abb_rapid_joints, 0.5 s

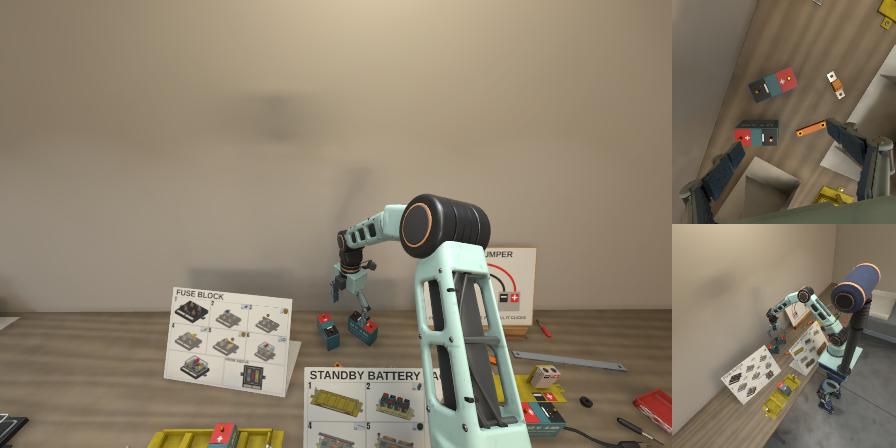R joints 6 43 23 88 -18 55 -108, 571 91 185, -3 0 -100, -76 -65 2, 130. Torso joints 450. Base. Camera 12 135 798, 90 0 -44, 0 -100 0
MoveAbsJ [6.3,42.8,23.1,87.7,-18.5,54.9,-108.1], vmax, fine, tool0;
g_MoveTo 129.7;
Set_torso [450.3];
Set_base [0.0,0.0,0.0];

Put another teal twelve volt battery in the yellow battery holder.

MoveAbsJ [10.4,52.8,22.7,77.4,-22.0,54.1,-119.7], vmax, fine, tool0;
Set_base [-0.1,-0.2,0.0];
